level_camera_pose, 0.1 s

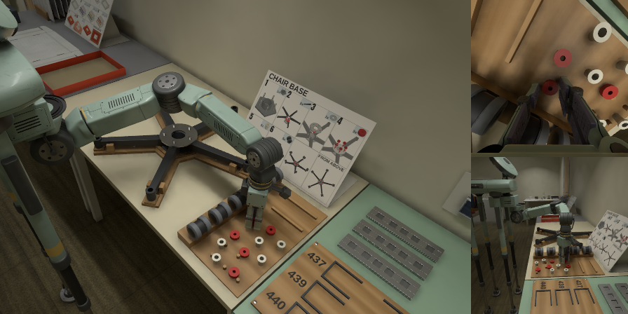R 100 795 645, -1 100 0, -20 0 -98, 36. Base. Camera 828, 4 66 75, 100 -6 0
R525699411499600500480500402036 B500500500

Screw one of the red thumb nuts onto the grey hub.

R525700411500600500480500402036
